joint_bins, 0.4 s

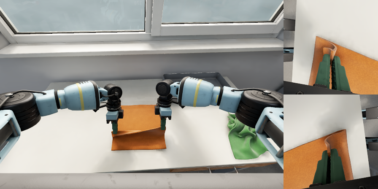R joints 92 21 -97 78 102 -91 -34, 422 -108 836, -50 0 -87, -87 0 50, 3. L joints 92 25 -99 80 -78 90 -36, 409 137 820, -52 1 -85, 85 1 -52, 6. Torso joints 463. Base. Head 0 48. Camera 156 0 1379, 67 0 -74, 0 -100 0

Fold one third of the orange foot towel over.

115 99 129 56 138 109 87 0 118 107 128 76 139 144 98 1 128 128 128 128 128 128
